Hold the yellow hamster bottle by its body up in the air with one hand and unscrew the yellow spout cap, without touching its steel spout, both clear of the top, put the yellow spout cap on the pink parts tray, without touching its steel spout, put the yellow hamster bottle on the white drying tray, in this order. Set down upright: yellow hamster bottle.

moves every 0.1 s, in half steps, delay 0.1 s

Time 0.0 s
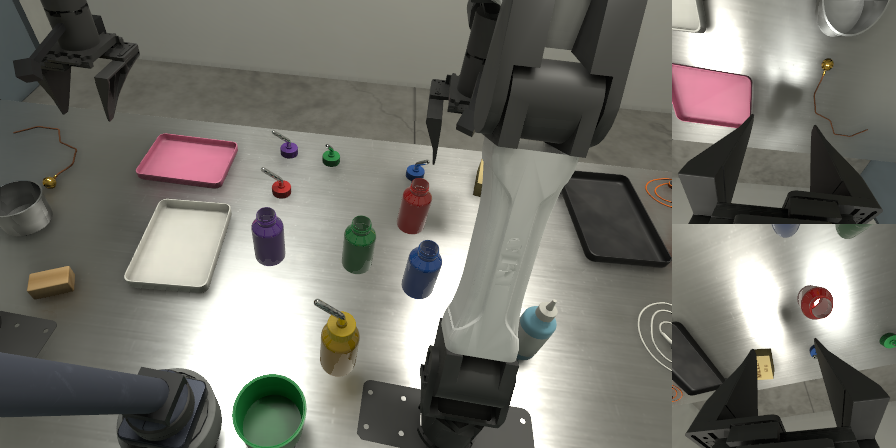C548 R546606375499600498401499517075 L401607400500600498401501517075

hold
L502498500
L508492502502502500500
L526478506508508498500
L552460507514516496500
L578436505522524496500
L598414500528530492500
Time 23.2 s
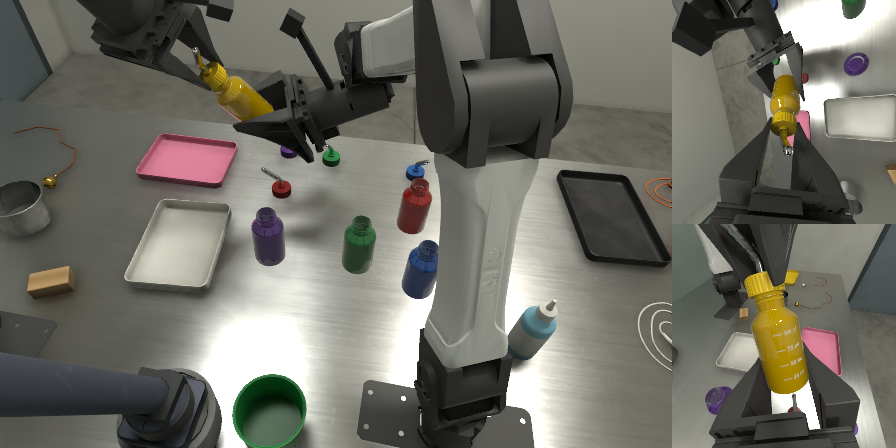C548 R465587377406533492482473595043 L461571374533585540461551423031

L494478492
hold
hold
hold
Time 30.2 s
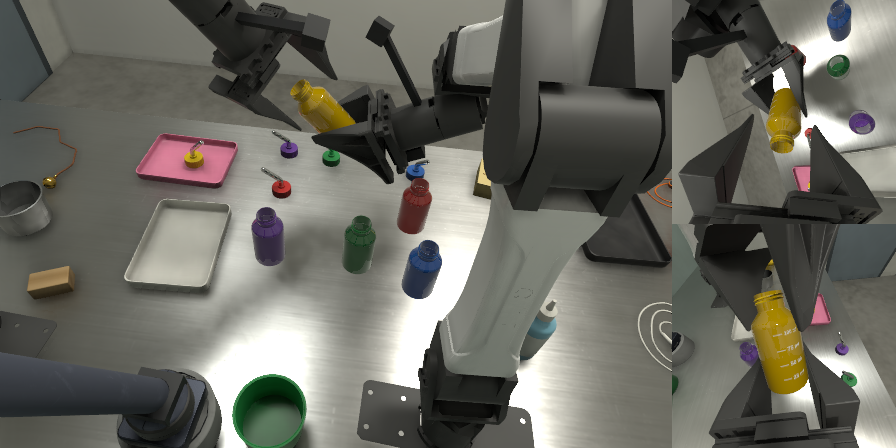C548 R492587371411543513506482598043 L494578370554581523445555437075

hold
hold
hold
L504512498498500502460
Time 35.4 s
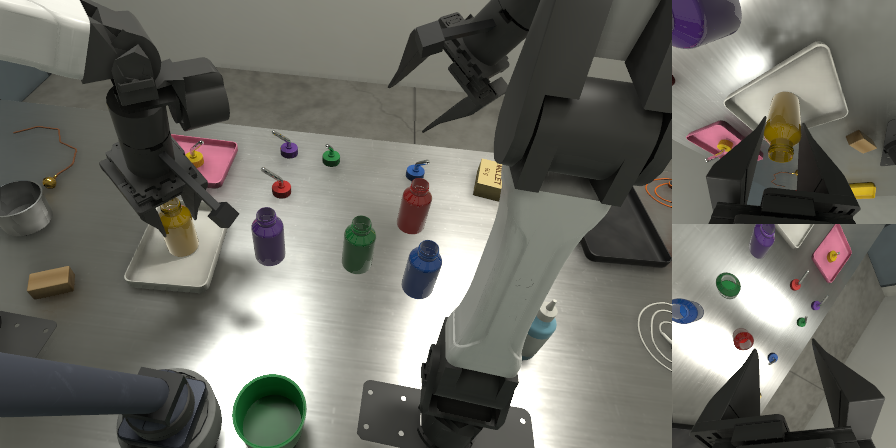C548 R522579373453585524436448557070 L445618353485598516428501431055

L502496502
L502494502
L504486502
L504468502
L502448502502500496500
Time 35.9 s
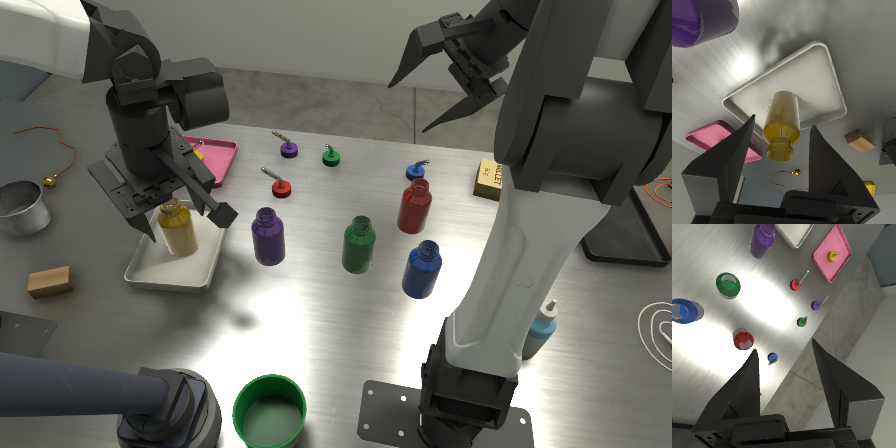C548 R522579373453585524436448557070 L445618353484598516428500431072

L498424500504500494500
L494404496506500490500
L490402496508500486500
L488416492508500486500
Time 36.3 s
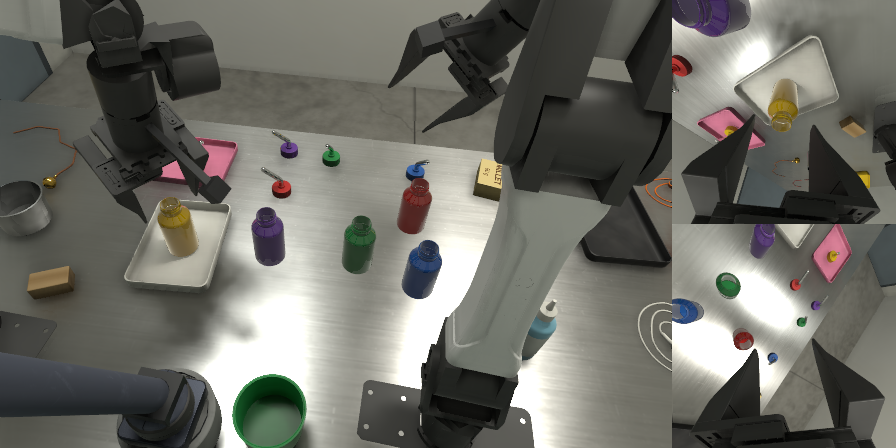C548 R522579373453585524436448557070 L444606353487598517428503431072

L490444494506500492500
L494466496504500494500
hold
hold
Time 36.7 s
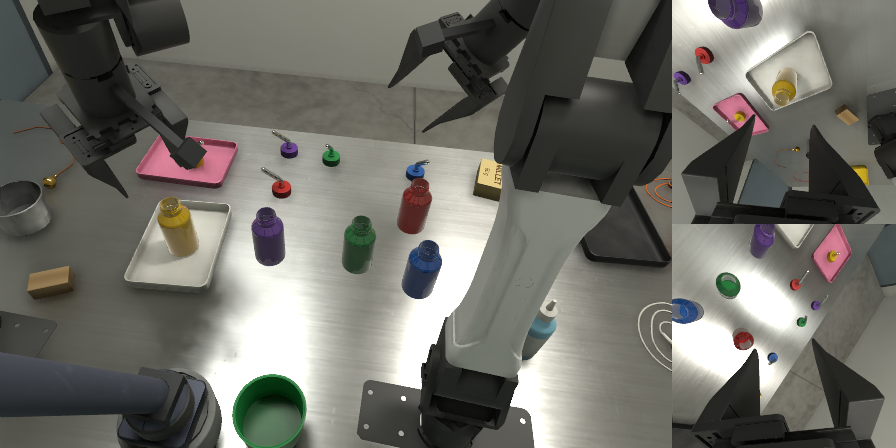C548 R522579373453585524436448557070 L443595352493598521428509431072

hold
hold
hold
hold
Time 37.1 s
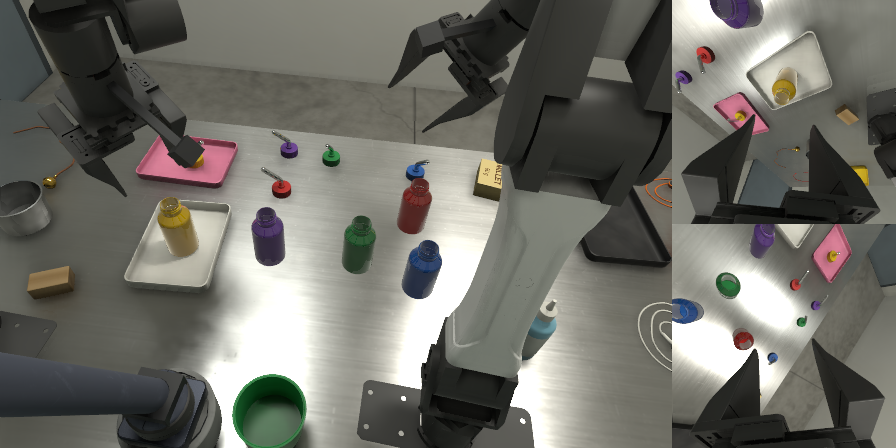C548 R522579373453585524436448557070 L443594352493598521428510431072

hold
hold
hold
hold
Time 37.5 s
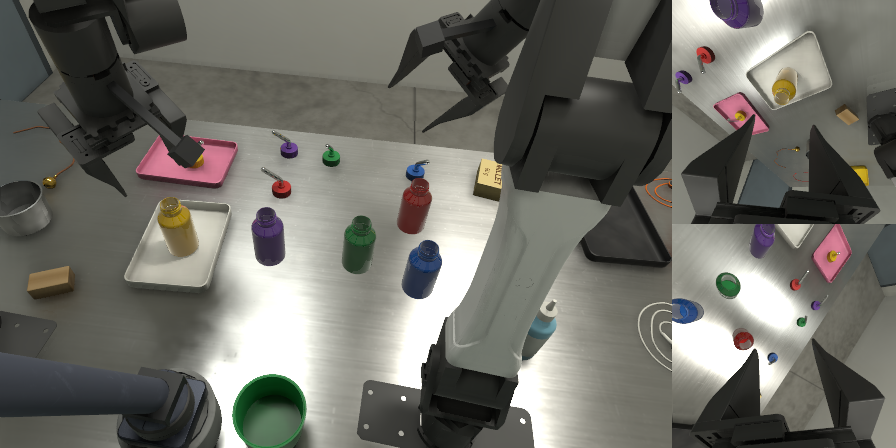C548 R522579373453585524436448557070 L443594352493598521428510431072

hold
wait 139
R502500500
done
